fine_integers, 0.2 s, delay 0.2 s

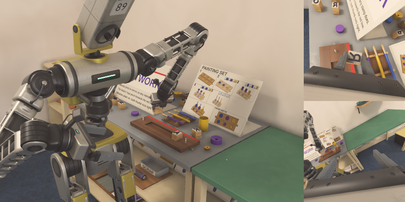R 388 -172 1141, 10 92 -38, 97 -18 -18, 110. L -149 472 902, -59 25 -76, 39 92 -1, 39. Base. Camera 1064 -587 1579, -71 60 -37, 64 77 0
38781,-17172,114122,-16874,-12407,-9406,11000,-14936,47219,90222,-4957,-23981,-1720,3881,0,0,0

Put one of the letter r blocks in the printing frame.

38802,-17201,114097,-16871,-12405,-9408,11000,-6445,45963,91141,-2320,-24365,-824,2886,-23,0,-1
